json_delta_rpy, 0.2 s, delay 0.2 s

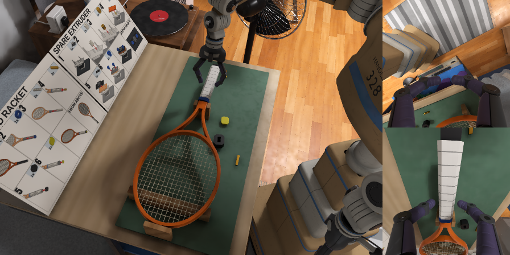R 438 -408 99, 12 21 -97, -87 49 -1, 44, tips 0 -31 145, 0 30 146. L 330 247 179, 0 0 -100, 82 57 0, 18, tips 0 18 130, 0 -17 130. Base. Camera 696 386 975, -14 -56 -82, -97 23 0

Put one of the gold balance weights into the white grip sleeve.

{"right": {"position": {"x": 0.5, "y": -0.4, "z": 2.7}, "grip": 0.36}}
